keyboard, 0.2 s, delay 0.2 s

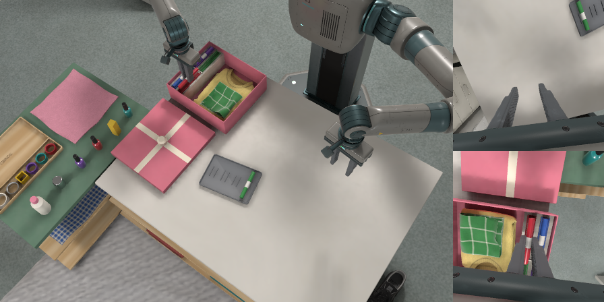R -260 1420 1041, 0 100 0, -77 0 63, 13. L 239 1315 609, 0 100 0, -71 0 70, 46. Base. Camera 1527, -7 89 45, 100 8 0

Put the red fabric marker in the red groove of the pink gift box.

R> a1 f6 w1 x4
